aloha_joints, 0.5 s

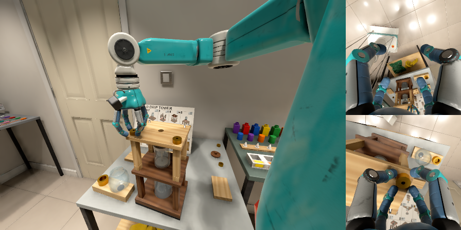R joints 67 58 -66 109 -97 87 -113, 434 -237 320, 1 1 -100, 100 -7 1, 33, tips 0 -23 123, 24 0 124, 0 23 123, -23 0 124. L joints 75 88 -41 129 -62 104 115, 307 320 527, 0 0 -100, 63 77 0, 77, tips 0 45 123, 45 0 123, 0 -46 123, -46 0 123. Torso joints 589. Base. Head -50 20. Camera 136 -71 485, 61 -72 -34, -77 -64 0
[1.311, 1.540, -0.721, 2.250, -1.089, 1.814, 2.003, 0.61, 0.000, 0.045, 0.123, 0.045, 0.000, 0.123, 0.000, -0.046, 0.123, -0.046, 0.000, 0.123, 1.166, 1.017, -1.150, 1.899, -1.686, 1.523, -1.967, 0.26, 0.000, -0.023, 0.123, 0.024, 0.000, 0.124, 0.000, 0.023, 0.123, -0.023, 0.000, 0.124, 0.589, 0.000, 0.000, 0.000, -0.871, 0.348]

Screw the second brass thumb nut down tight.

[1.311, 1.540, -0.721, 2.250, -1.089, 1.814, 2.003, 0.62, 0.000, 0.045, 0.123, 0.045, 0.000, 0.123, 0.000, -0.046, 0.123, -0.046, 0.000, 0.123, 1.184, 1.025, -1.176, 1.897, -1.674, 1.503, -2.816, 0.26, 0.000, -0.023, 0.123, 0.024, 0.000, 0.124, 0.000, 0.023, 0.123, -0.023, 0.000, 0.124, 0.589, 0.000, 0.000, 0.000, -0.870, 0.348]
